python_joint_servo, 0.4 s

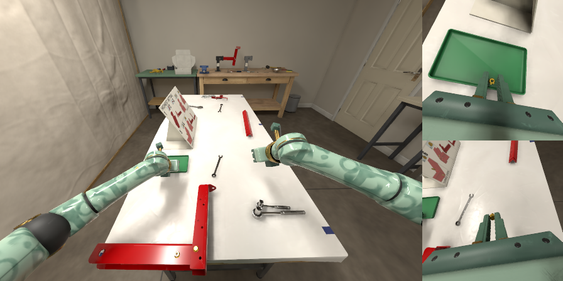R joints 74 46 -69 109 62 -79 -107, 618 -190 149, 70 14 -70, 21 -98 1, 11. L joints 59 29 -59 82 46 -77 -107, 670 198 22, 64 2 -76, 5 -100 1, 19. Torso joints 281. Base. Head 0 35. Camera 178 0 533, 82 0 -57, 0 -100 0
right.servo_j([1.295, 0.806, -1.204, 1.899, 1.082, -1.379, -1.862])
right.gripper.move(0.011)
left.servo_j([1.034, 0.504, -1.027, 1.434, 0.803, -1.338, -1.863])
left.gripper.move(0.019)
torso.move(0.281)
base.move(0.000, 0.000, 0.000)
head.move(0.001, 0.612)

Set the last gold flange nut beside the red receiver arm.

right.gripper.move(0.000)
left.servo_j([1.034, 0.508, -1.025, 1.439, 0.806, -1.340, -1.863])
left.gripper.move(0.000)
